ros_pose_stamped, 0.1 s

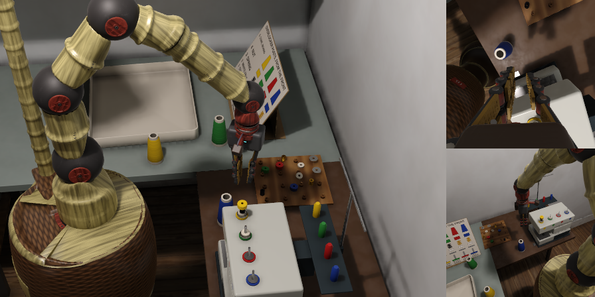R 456 -103 243, -2 0 -100, 73 -69 -1, 20. Base. Camera -168 -1185 1521, 33 65 -69, 89 -46 0
pose: {position: {x: 0.4565, y: -0.1033, z: 0.2432}, orientation: {x: -0.918, y: -0.395, z: 0.010, w: 0.002}}
gripper: {position: 0.0204}
base: {forward: 0.0000, left: 0.0000, turn_left: 0.000}

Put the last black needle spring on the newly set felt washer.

pose: {position: {x: 0.4891, y: -0.0775, z: 0.1995}, orientation: {x: -0.933, y: -0.359, z: 0.001, w: 0.004}}
base: {forward: 0.0001, left: 0.0001, turn_left: 0.000}
